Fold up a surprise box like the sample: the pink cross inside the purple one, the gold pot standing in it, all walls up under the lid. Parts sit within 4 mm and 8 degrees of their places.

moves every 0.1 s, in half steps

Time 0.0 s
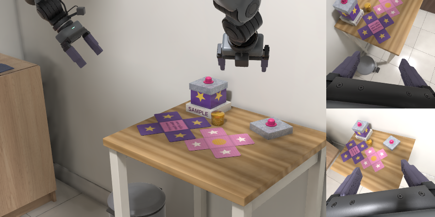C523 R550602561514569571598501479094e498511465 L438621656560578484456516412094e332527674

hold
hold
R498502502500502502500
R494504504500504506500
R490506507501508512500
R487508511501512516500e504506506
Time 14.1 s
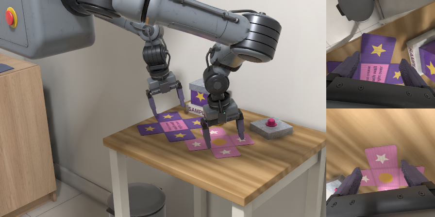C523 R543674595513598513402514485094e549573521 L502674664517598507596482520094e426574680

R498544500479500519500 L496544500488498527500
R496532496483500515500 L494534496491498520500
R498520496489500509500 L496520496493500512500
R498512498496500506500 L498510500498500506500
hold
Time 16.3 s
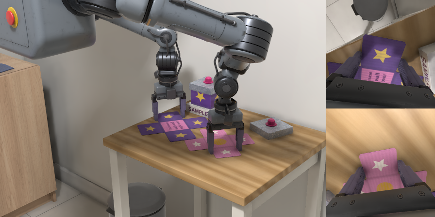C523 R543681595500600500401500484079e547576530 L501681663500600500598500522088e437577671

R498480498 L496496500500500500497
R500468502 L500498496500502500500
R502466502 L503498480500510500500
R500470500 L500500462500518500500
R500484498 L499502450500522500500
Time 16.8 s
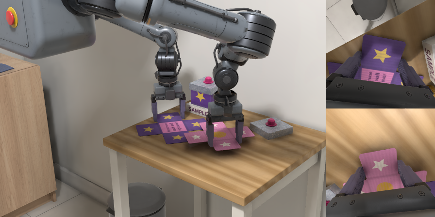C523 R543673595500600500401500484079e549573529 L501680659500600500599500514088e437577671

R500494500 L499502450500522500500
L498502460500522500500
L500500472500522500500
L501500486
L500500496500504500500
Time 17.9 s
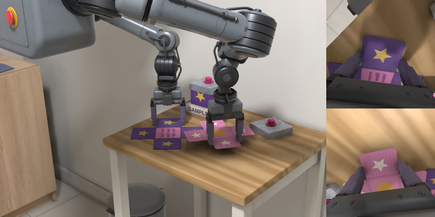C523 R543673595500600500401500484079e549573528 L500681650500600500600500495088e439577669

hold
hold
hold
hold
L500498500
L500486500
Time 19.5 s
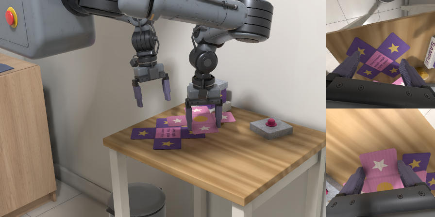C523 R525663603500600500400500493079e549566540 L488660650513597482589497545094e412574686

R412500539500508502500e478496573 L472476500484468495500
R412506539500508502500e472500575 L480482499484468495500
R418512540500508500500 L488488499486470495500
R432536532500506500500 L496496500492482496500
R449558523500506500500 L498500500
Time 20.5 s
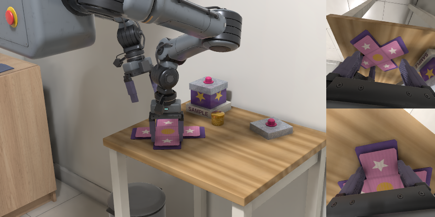C523 R499680615500600500400500505079e535578561 L483655650523594475574500567094e398574690

hold
hold
R500500500
R500500500502500500509
hold
hold
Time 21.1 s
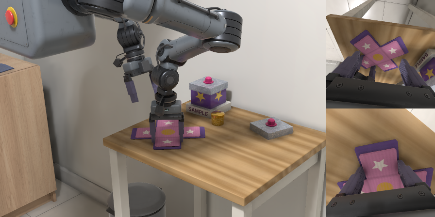C523 R499680615500600501400500505079e536578560 L483655650523594475574500567094e398574690

hold
hold
hold
hold
hold
L502502502500500502460
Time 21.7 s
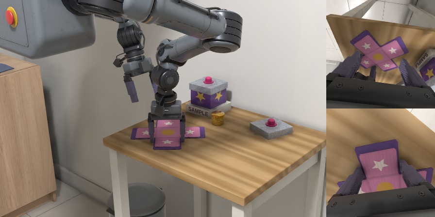C523 R499680615500600501400500505088e536578560 L483655650523594475574500567094e398574690

R500490500 L517512515506500506460
R500478500500496502460 L536524530513500511460
R502474502506486502460 L556536543515500515500
R502474506512476503460e521476483 L567544554517500515460
R503476514514472505500 L569550556517500515460
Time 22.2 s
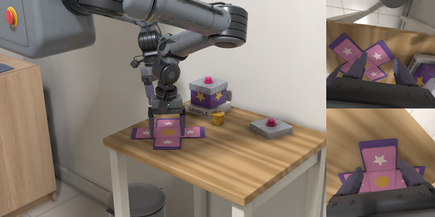C523 R499674616498600506400498492080e539575558 L496665661512598486574500567056e416575684

R505480524514470507500 L565554554517500515460
R506486532514470507460 L546556541517500513460
R508494536514472505460 L527556526517500513466
R508504538514472505460 L507548514517500515500
R510510535514470505460 L500534506515500513500
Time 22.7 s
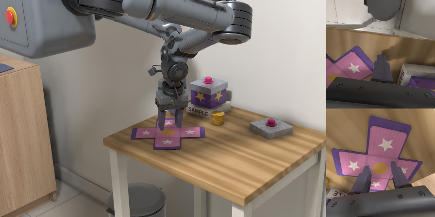C523 R501673626489598517407496464048e541572556 L505678669498600502574500567000e439577669

R511520527516470505460 L498520502510500509500
R507528516516470505500 L498512502506500504500
R502528504516472505460 L498506500
R500524498514472507469e507504484
R500516498512472505500
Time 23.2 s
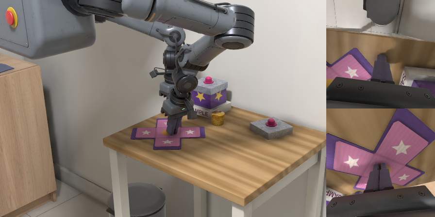C523 R503679629478594526421499439006e542574552 L505680669495600505574500567000e443578665

R500510500512478503500
R500512498508488502500
R500514496
R500516496498500500500
hold
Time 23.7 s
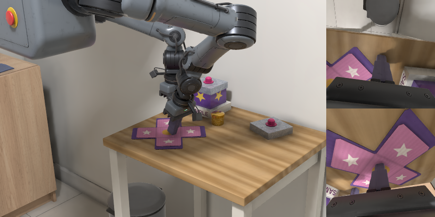C523 R503679629474592528427500432000e543573550 L505680669495600505574500567000e443578665

hold
L497502490500496500500
L495502482500494500500
L497504484
L499502490
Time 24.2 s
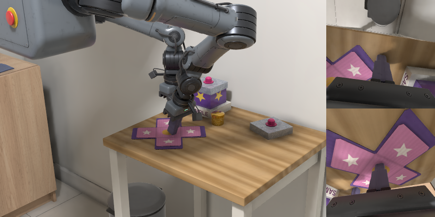C523 R503679629474592528427500432000e543573551 L504680668495600506572499569000e442579665

L498500492
L498496494
L498490494
L498484494
L498478492
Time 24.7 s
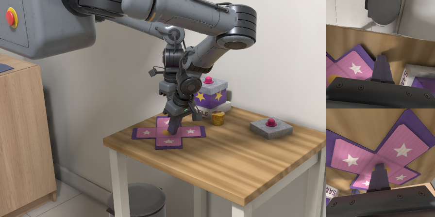C523 R503679629474592528427500432000e543573551 L504678667495600506572499569000e442578666

L499472488
L499470484
L497470486
L494490502494500498500
L491514520492500496500e483498515
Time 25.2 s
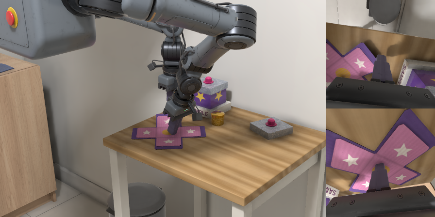C523 R503679629474592528427500432000e543573551 L504673666497600504572500569000e440575669

L489532523492500494500
L493540516494500494500
L494536502
L498520494498500498500
L501508490498500498500
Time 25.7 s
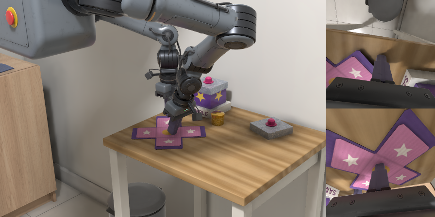C523 R503679629474592528427500432000e543573551 L502681668500600500572500569000e437578670

L499500488496500496500
L499494488489500489500
L496486492483500485500
L497476486479500481500
L497470480477500479500
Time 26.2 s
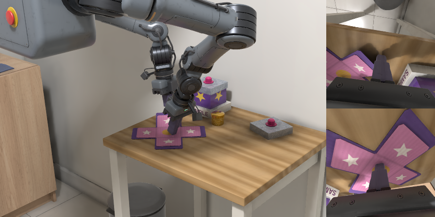C523 R503679629474592528427500432000e543573551 L502676666514598487572500570000e427579677

L498466472477502479500
L498466462477502479500
L497470452479500481500
L497478444485500487500
L499484442490502493500
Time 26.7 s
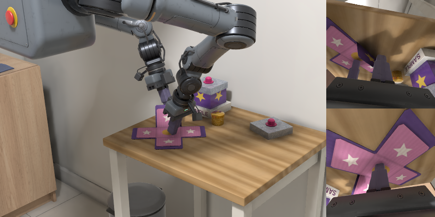C523 R503679629474592528427500432000e543573551 L502668655529591470572500569000e413581683

L501486442
L499498442
L499510442
L498516456
L499512474
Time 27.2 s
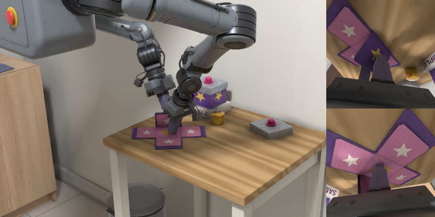C523 R503679629474592528427500432000e543573551 L502669641529591469572500569000e413585681

L498492502
L499472526
L496460544502500500500e493470520
L487458545504500502500e491466522
L457466522508500508500e479472521
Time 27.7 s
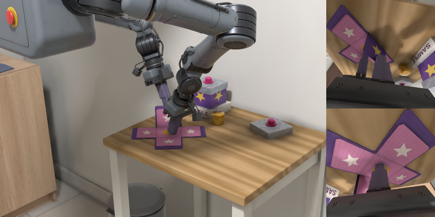C523 R503679629474592528427500432000e543573551 L500661649528592472572499569000e411580684

L428480490511500513500
L418504467515500515500
L420522456515500517500
L423532448515500517500
L425534448515500515500
